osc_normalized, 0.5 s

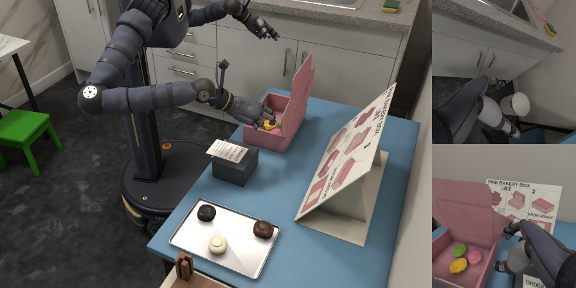R 458 -373 156, 33 49 -81, 92 -35 16, 57, tips 15 11 125, 24 82 125, 6 83 126, -10 41 66, -21 39 60. L 454 276 133, 73 -46 -50, -26 -87 42, 96, tips 15 12 123, 24 -105 124, 6 -106 125, -10 -40 66, -22 -39 60. Base. Camera 514 -1378 890, -15 75 -64, 98 17 -3

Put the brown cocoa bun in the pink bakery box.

[0.037, -0.669, -0.044, 0.093, -0.025, -0.533, -0.19, 0.000, 0.000, 0.000, 0.000, 0.000, 0.000, 0.000, 0.000, 0.000, 0.000, 0.000, 0.000, 0.000, 0.000, 0.000, 0.000, 0.000, 0.000, 0.000, 0.000, 0.000, -1.00, 0.000, 0.000, 0.000, 0.000, 0.000, 0.000, 0.000, 0.000, 0.000, 0.000, 0.000, 0.000, 0.000, 0.000, 0.000, 0.000, 0.000, 0.000]
